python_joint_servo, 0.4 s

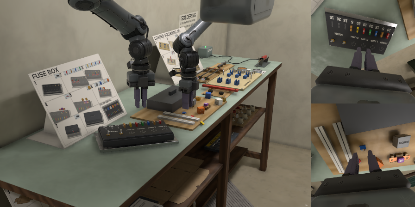R joints 51 45 -103 112 -58 -40 -32, 259 -196 52, 0 0 -100, 1 -100 0, 28. L joints 83 29 -122 121 -62 -23 -47, 301 140 151, 0 1 -100, -70 -71 -1, 14. Torso joints 631. Base. Camera -436 1377 649, 45 -83 -33, -88 -48 1
right.servo_j([0.889, 0.792, -1.805, 1.962, -1.016, -0.701, -0.554])
right.gripper.move(0.028)
left.servo_j([1.450, 0.507, -2.135, 2.110, -1.076, -0.399, -0.818])
left.gripper.move(0.014)
torso.move(0.631)
base.move(0.000, 0.000, 0.000)

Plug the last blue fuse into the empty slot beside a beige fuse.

right.servo_j([0.869, 0.784, -1.817, 1.922, -0.965, -0.703, -0.616])
